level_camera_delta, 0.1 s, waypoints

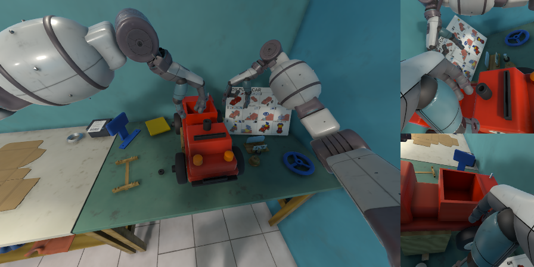R 178 335 616, -5 97 -23, -95 2 31, 60, tips 22 4 154, 21 115 156, 9 54 92. L -33 254 414, 1 100 0, -78 0 -63, 47, tips 21 -24 153, 34 -91 154, 9 -92 154. Base. Head -9 41. Camera 1413, 0 66 75, 100 0 0

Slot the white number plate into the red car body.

R560550480506488498506t500495499i500502498m500500501 L501501500500500500501t500500500i500500500m500500500 B500500500 E499500
